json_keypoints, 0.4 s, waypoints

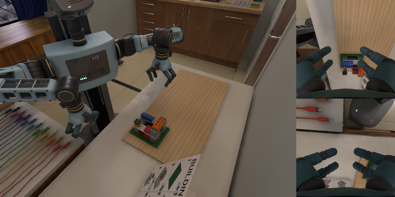R 385 -132 887, 0 0 -100, -50 86 0, 32, tips 19 -24 109, 19 24 109, -19 24 109, -19 -24 109. L 359 267 953, 0 0 -100, 91 41 0, 64, tips 19 40 124, 19 -40 123, -19 -40 123, -19 40 123. Base. Camera 870 -122 1451, -61 38 -69, 54 84 -2
{"right": {"points": [384.8, -132.2, 1006.5, 397.9, -154.9, 886.6, 371.8, -109.9, 886.5], "thumb": [18.6, -24.2, 109.3], "index": [18.6, 24.0, 109.2], "middle": [-18.6, 24.0, 109.2], "ring": [-18.6, -24.0, 109.2]}, "left": {"points": [358.8, 266.7, 1073.2, 397.1, 283.6, 953.2, 320.6, 249.6, 953.2], "thumb": [18.6, 39.9, 123.7], "index": [18.6, -40.0, 123.4], "middle": [-18.6, -40.0, 123.5], "ring": [-18.6, 39.7, 123.3]}, "base": [0.0, 0.0, 0.000]}

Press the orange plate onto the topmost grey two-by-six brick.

{"done": true}
